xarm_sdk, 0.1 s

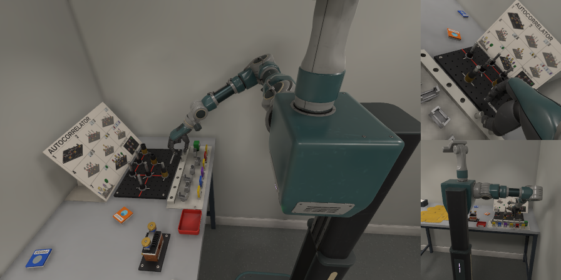R 449 -396 86, 1 0 -100, 97 25 1, 27, tips 15 26 124, 24 67 126, 7 68 125, -10 41 64, -21 40 58. Base. Camera 206 386 698, 10 -81 -57, -99 -9 -5
arm.set_servo_cartesian([449.5, -395.9, 85.7, 179.4, -0.1, 104.8])
arm.set_gripper_position(235)
arm.move_thumb(14.8, 25.9, 124.1)
arm.move_index(23.7, 67.0, 125.6)
arm.move_middle(6.5, 67.9, 124.9)
arm.move_ring(-9.8, 40.9, 63.9)
arm.move_little(-21.3, 39.5, 57.7)
base.move(0.0, 0.0, 0.0)

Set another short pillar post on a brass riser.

arm.set_servo_cartesian([445.7, -400.6, 71.9, 179.7, 0.0, 104.7])
arm.move_thumb(15.5, 25.6, 124.1)
arm.move_index(23.5, 66.9, 125.6)
arm.move_middle(6.6, 67.7, 124.9)
arm.move_ring(-9.9, 41.0, 64.6)
arm.move_little(-21.6, 39.7, 59.2)
base.move(-0.1, 0.1, 0.0)
